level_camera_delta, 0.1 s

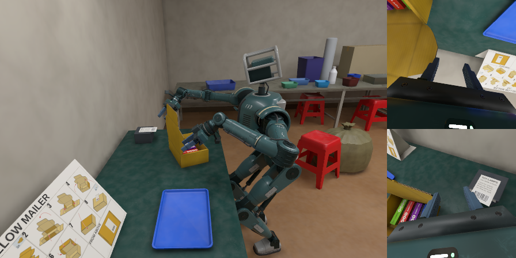R -213 487 1356, -60 59 -55, -68 0 74, 57. L -60 488 949, -81 59 2, -2 1 -100, 57. Base. Camera 672, -1 39 92, 100 4 0

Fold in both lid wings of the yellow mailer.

R519500498500499500501 L513500514500501500501 B500500500
